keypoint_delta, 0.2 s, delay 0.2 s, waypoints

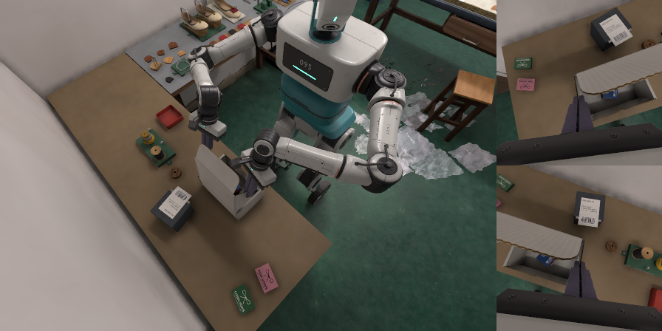R -203 813 488, -19 95 -24, -81 -2 58, 2. L -42 813 323, -24 95 -19, -55 3 83, 2. Base. Camera 990, -5 88 47, 100 5 0

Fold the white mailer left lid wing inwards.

R536520509460485484473486484 L510518535483487464484489476 B501500500
